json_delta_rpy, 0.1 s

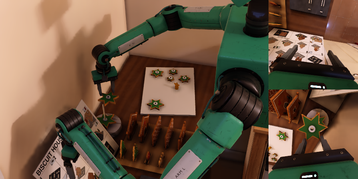R 678 -155 199, -1 1 -100, 81 59 0, 50. L 584 325 271, 0 0 -100, 0 100 0, 110. Base. Camera 60 1071 1329, 28 -72 -64, -95 -32 -6

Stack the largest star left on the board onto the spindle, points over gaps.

{"right": {"position": {"x": 4.2, "y": 4.2, "z": -6.6}, "grip": 0.40}}
